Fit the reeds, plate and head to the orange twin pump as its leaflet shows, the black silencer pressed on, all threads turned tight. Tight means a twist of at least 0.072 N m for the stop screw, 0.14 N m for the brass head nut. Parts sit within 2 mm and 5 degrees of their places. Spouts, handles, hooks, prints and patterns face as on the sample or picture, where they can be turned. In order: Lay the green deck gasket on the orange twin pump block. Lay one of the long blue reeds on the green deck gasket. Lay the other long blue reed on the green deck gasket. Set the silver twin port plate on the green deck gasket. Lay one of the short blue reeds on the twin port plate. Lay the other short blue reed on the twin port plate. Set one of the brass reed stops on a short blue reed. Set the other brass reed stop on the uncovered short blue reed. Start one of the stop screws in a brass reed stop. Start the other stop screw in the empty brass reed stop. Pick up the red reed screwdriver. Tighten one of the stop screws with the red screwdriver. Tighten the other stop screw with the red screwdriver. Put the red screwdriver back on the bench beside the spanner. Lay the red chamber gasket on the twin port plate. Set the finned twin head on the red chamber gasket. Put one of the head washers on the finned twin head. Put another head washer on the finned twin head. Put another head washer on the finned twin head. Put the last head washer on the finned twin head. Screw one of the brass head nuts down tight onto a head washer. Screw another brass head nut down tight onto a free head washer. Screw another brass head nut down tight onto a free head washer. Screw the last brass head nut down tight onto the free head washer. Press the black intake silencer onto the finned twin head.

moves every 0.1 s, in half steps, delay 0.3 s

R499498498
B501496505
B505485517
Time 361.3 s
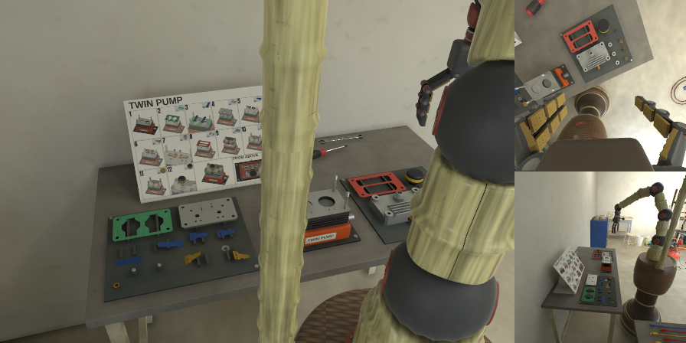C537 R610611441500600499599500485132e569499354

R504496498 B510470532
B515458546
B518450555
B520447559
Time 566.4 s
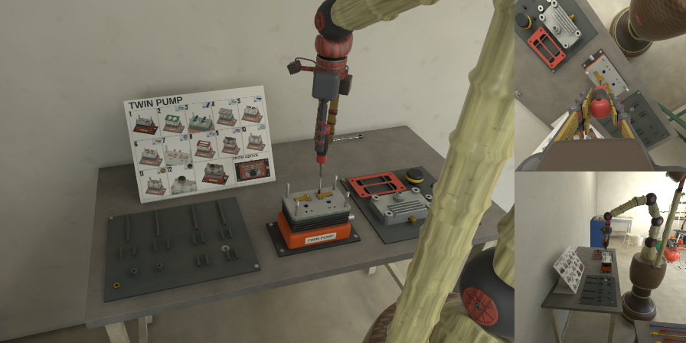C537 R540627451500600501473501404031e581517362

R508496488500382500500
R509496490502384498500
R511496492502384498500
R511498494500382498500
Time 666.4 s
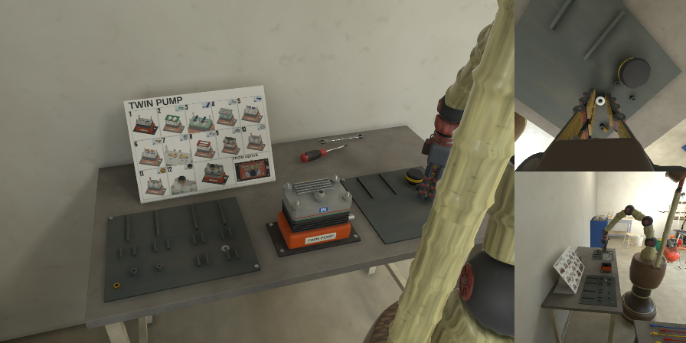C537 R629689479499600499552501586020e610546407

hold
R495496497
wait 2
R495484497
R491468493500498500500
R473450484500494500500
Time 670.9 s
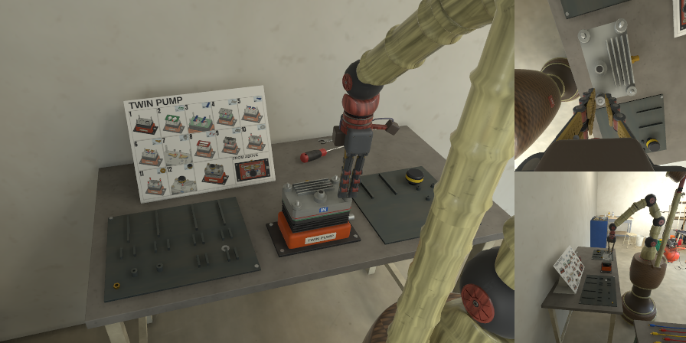C537 R557654440501600500496500600020e583520362

R502504498
hold
hold
R502498498500500500511
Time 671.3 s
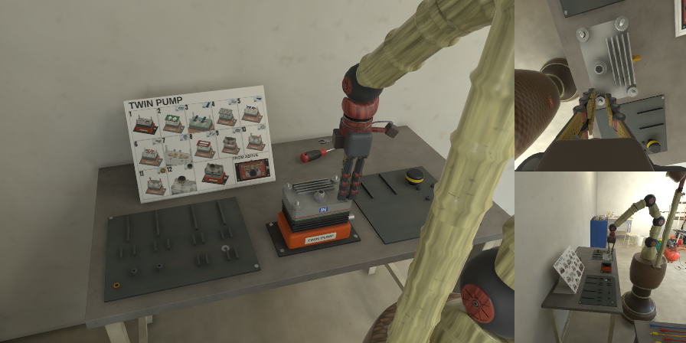C537 R557656440501600500496500600020e583520363

R502496498
hold
hold
hold
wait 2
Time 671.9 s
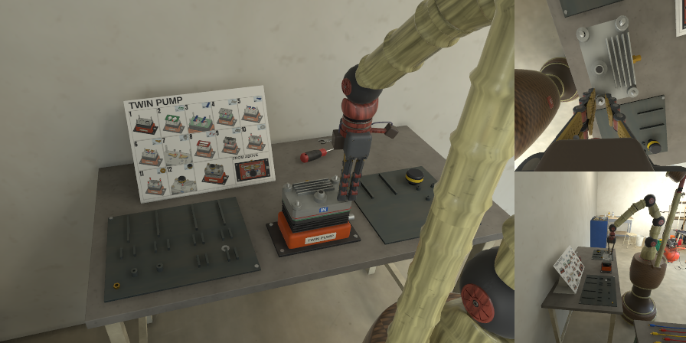C537 R557656440501600500496500600020e583520363

hold
hold
R504484497
R508472499500502500497
R533466505500506500500
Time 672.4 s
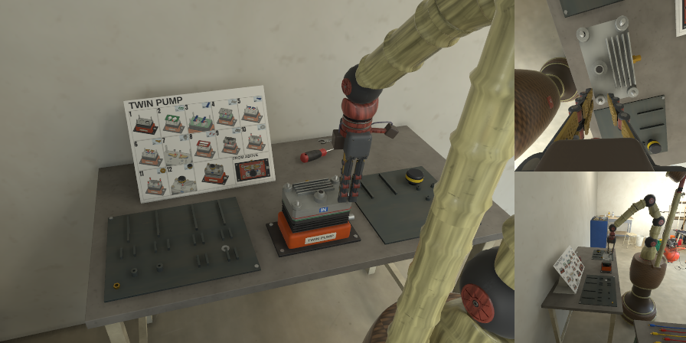C537 R557656440501600500496500600031e583520363

R561470512500510502500
R585492514498516502500
R598520516500520500500
R598538518500520498500
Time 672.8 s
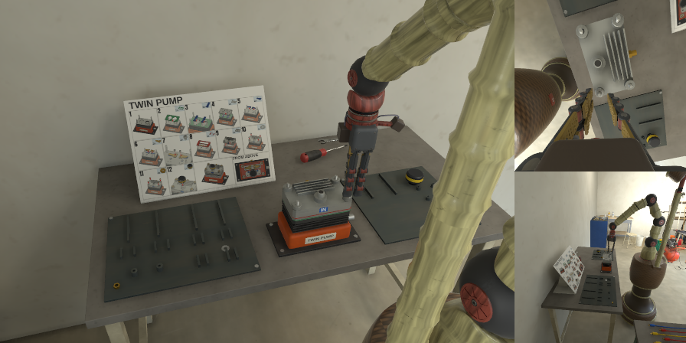C537 R561651441500600500499500600030e584519361

R596542516500520498500
R596542516500520498500
R598542514500520498500
R600542516502520498500
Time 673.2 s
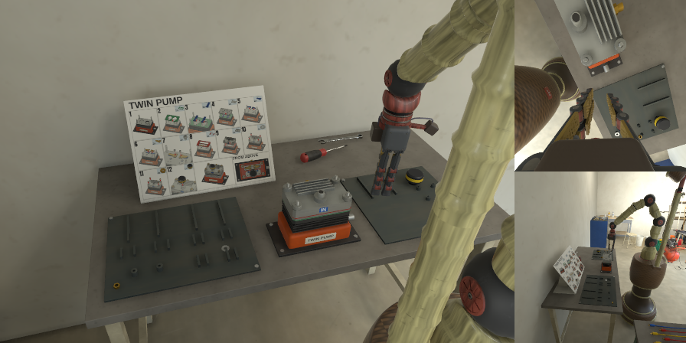C537 R581656445499600499513501599028e589520364

R598544516501520496500
R598544516501520496500
R596544516500520498500
R596542516500520498500
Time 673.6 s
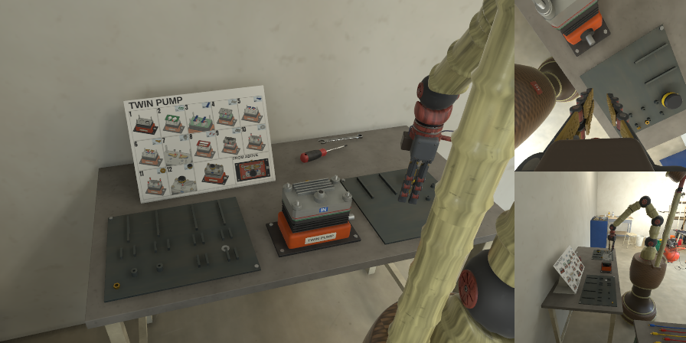C537 R602665449499600499527501596028e595523372

R596542514502520498500
R585542514502520498500
R571540510500516498500
R543536505500510498500
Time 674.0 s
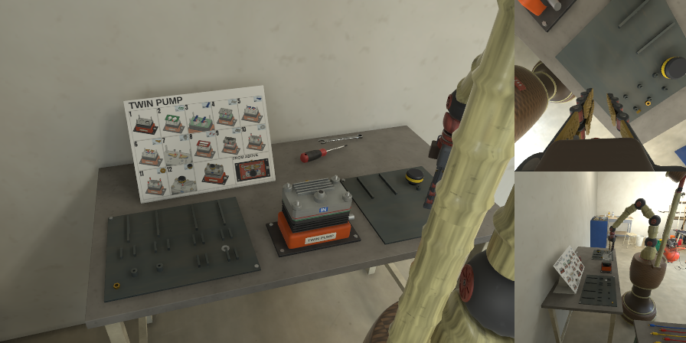C537 R623675452499600498541502591028e603529383

R516530501
R502514500
R498502498
hold
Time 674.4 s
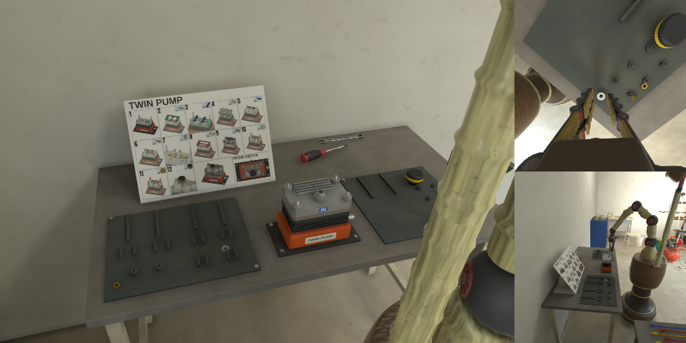C537 R636684455498600498550502586028e612535390

hold
hold
hold
R495496497
hold
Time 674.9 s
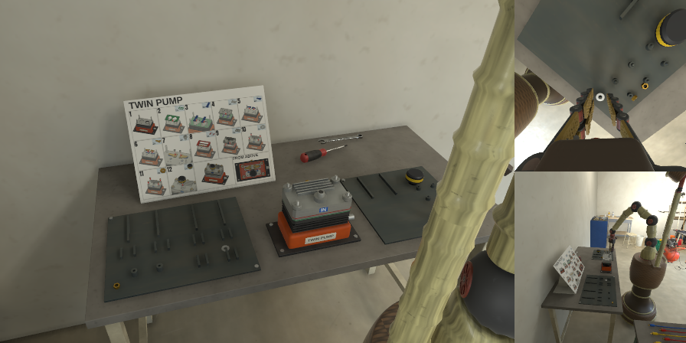C537 R636685455499600499550502586028e612536392

hold
R498498498
hold
hold
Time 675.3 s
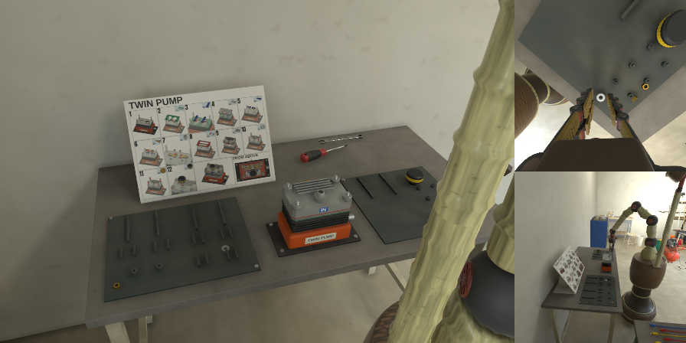C537 R635685455499600499550502586028e612536391

R500504500
R498514500
R498518498
R498514498
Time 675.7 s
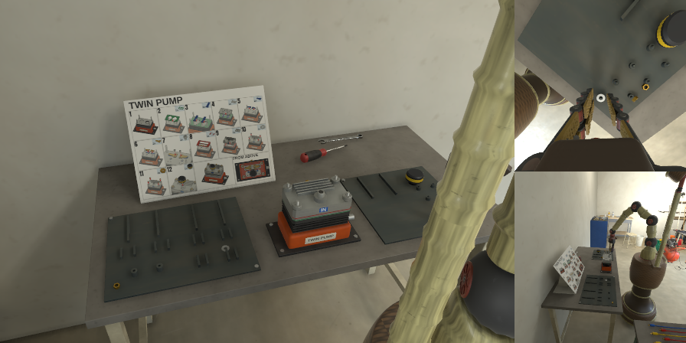C537 R635685455499600499550502586028e612536392

R500508498
hold
hold
R497496496502498498488
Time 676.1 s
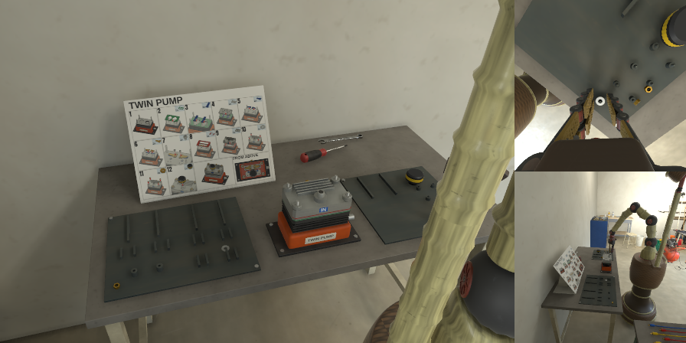C537 R635689455499600499550502586028e613538394

hold
R498496498500500500500
hold
hold
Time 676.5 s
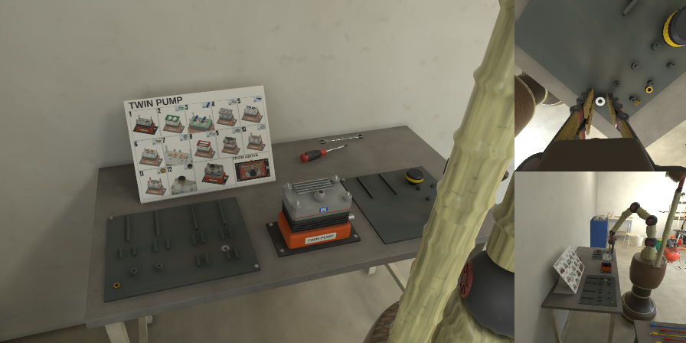C537 R635690455500600499550501587028e613538394

hold
hold
R500498498500500500494
hold
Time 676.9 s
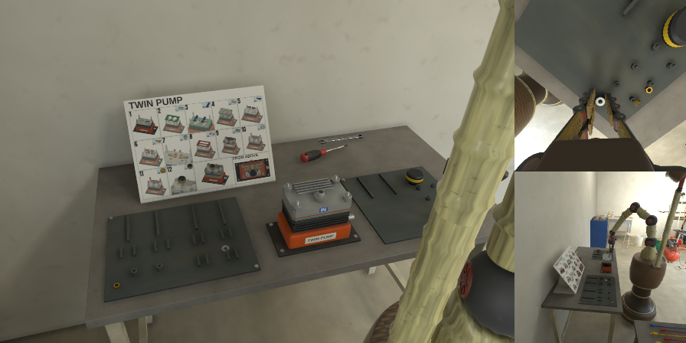C537 R635690455500600499550501587020e613538394

hold
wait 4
R497484496
R491468497
R469452499500494500500
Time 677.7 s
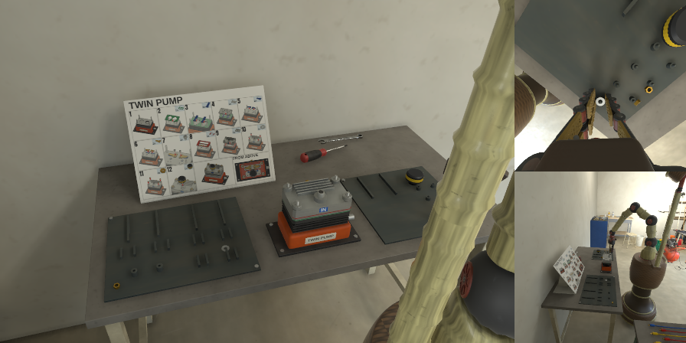C537 R635690455500600499550501587020e613538394

R443442499500486500500
R417442502500480500500
R403450500500478500500
R399456501500478500500
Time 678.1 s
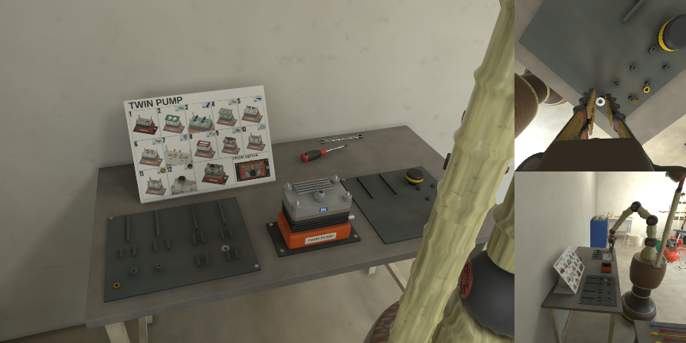C537 R633684455499600499548501588020e610535391

R399454501500476502500
R399454501500476502500
R399454501500476502500
R399454501498476502500
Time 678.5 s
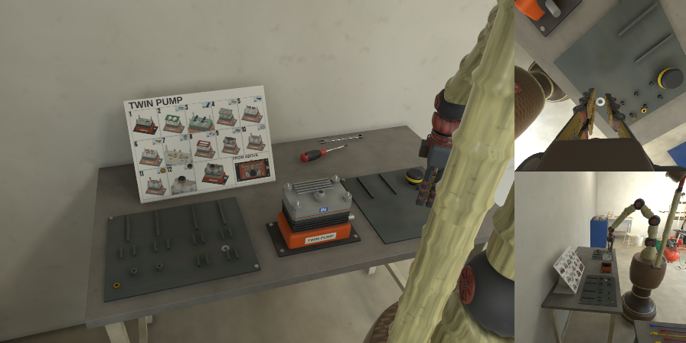C537 R613674455501600499534500594020e600529384

R399454501498476502500
R399454503500478502500
R399454501500478502500
R399454501498476502500
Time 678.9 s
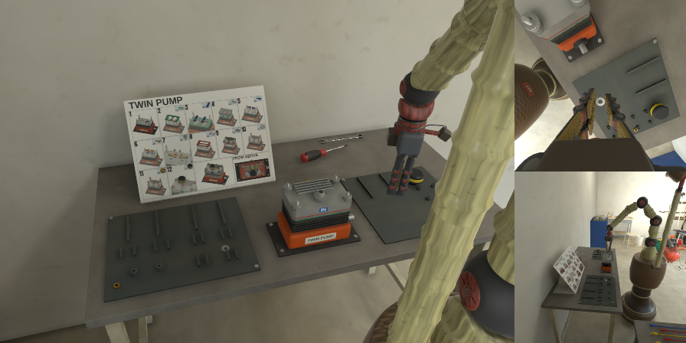C537 R591664456502600499517500599020e591525378

R401456502499476504500
R407462503501478504500
R417472502500480502500
R447492501500488502500
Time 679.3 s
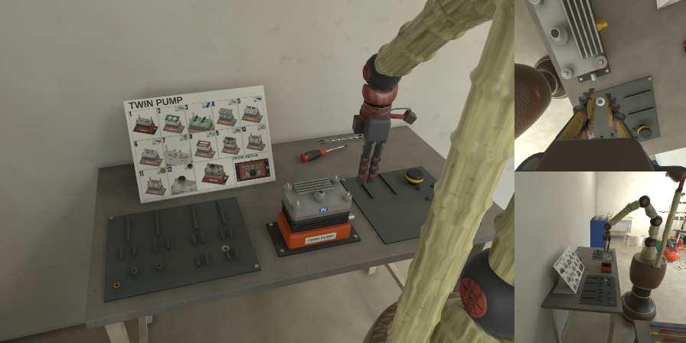C537 R569655456502600500500500600020e584523374

R478514500500494502500
R498514500
hold
R502496498
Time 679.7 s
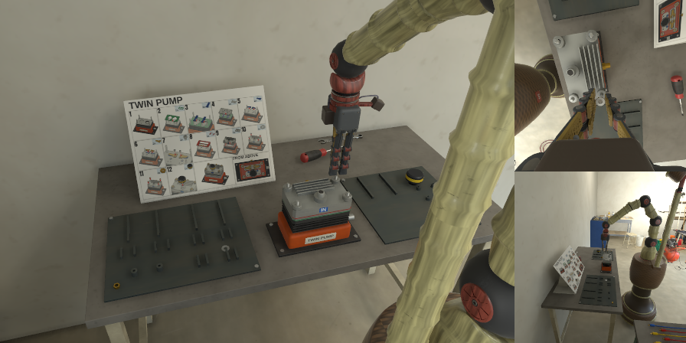C537 R553649457502600500487500599020e579522374

hold
hold
hold
R506496499
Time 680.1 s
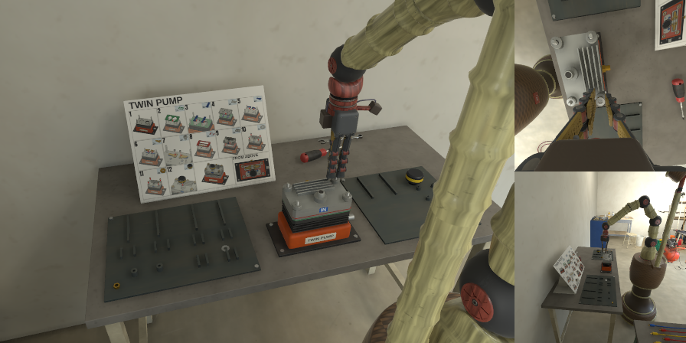C537 R552652457501600500485500599020e579523375

hold
hold
R504498499
hold
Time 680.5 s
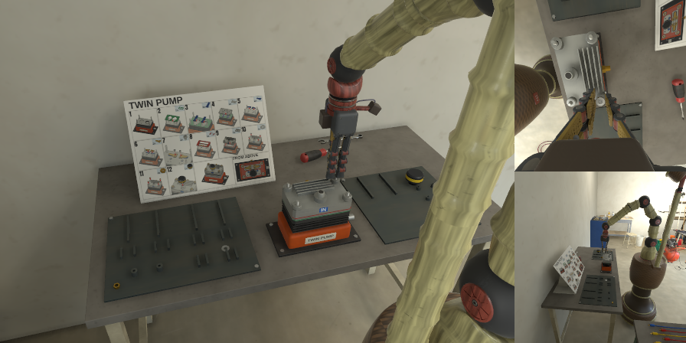C537 R551652457501600500485500599020e579523375

hold
R502498498
R502500498
R504504499
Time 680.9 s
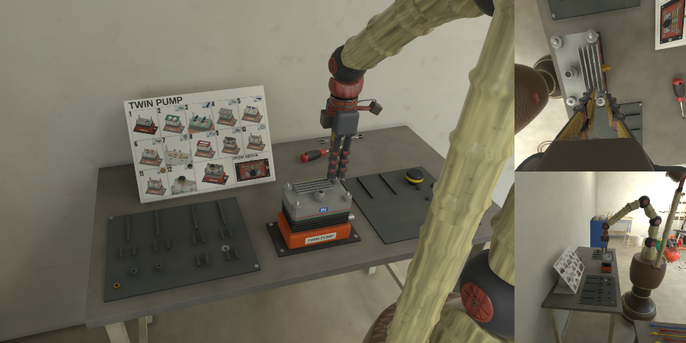C537 R552652457501600500485500599020e579523375

R504506499
R502506500
R502506498
R502506498
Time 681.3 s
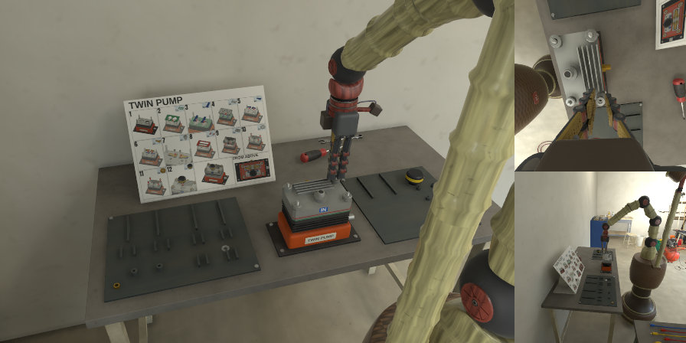C537 R552653457501600500485500599020e579523375

R504506497
R504506497
R502506498
R502504498
